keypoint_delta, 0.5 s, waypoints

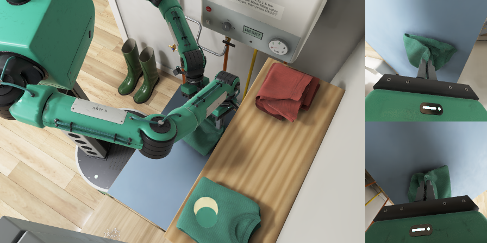R 78 1144 487, -9 92 -37, -69 -32 -65, 4. L -7 1144 566, 7 86 -51, 75 29 59, 4. Base. Camera 2142, -6 91 40, 100 6 0

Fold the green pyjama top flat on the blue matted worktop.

R534544529469493485477491492 L536543528466496490473495497 B500500500
